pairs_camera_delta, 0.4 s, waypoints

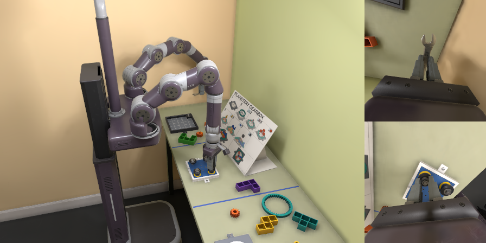R 146 219 1512, 2 86 52, -60 42 -68, 20. L 131 -199 2073, 2 85 52, -29 -49 82, 13. Base. Camera 1040, -2 -85 -52

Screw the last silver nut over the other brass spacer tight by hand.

R: position x=+0 y=+0 z=+0 rotation rx=+0.2 ry=+7.1 rz=+3.9 grip=-16 | L: position x=+0 y=+0 z=+0 grip=-13 | base forward=+0 left=+0 turn_left=+0.0
